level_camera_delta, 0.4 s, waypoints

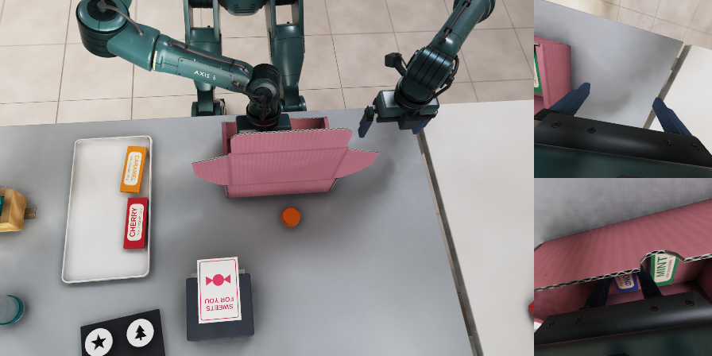R 32 837 388, 2 94 -33, 100 1 9, 47. L 304 763 438, 0 100 0, 99 0 10, 110. Base. Camera 1635, 5 92 39, 100 -5 0

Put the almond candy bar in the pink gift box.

R500491500500500500507 B500500500
